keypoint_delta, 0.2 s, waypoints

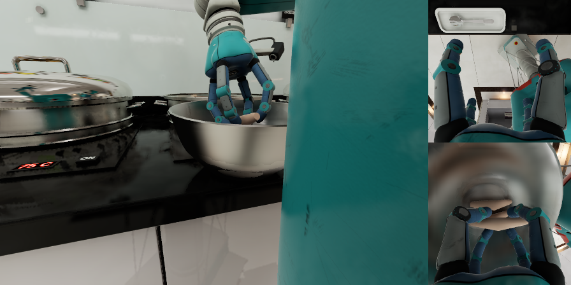R 44 48 265, 19 92 -33, -52 -19 -83, 36, tips 0 -25 122, 25 0 122, 0 24 123, -25 0 122. L -295 -180 78, 0 100 0, 50 0 87, 126, tips 0 73 123, 73 0 123, 0 -73 123, -73 0 123. Camera 993, 0 31 95, 100 0 0

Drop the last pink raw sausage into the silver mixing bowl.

R501506498504502508495499493t500494500i506500500m500506500r495500500 L500500500
